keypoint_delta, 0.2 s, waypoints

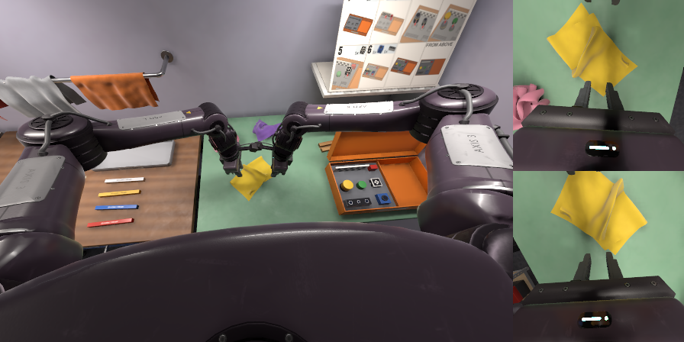R 71 622 331, -13 99 0, 5 0 100, 28. L -69 622 332, 17 99 0, -5 1 -100, 28. Base. Head -6 62. Camera 709, 0 88 47, 100 0 0

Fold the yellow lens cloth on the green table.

R506503508508500495493500495 L496503486508500506494500506 B500500500
